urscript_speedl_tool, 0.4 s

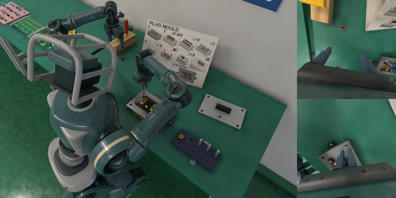R -5 859 755, 1 100 0, 81 0 58, 11. L -171 756 993, 2 100 1, 74 -1 -67, 90. Base. Camera 944, 2 79 61, 100 -2 0

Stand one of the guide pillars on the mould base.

speedl(in_tool([0.002, -0.003, 0.024, 0.00, -0.01, 0.00]), a=5) # right
rq_move(255) # right
speedl(in_tool([0.000, 0.000, 0.000, 0.00, 0.00, 0.00]), a=5) # left
rq_move(47) # left
set_base([0.000, 0.000, 0.000])
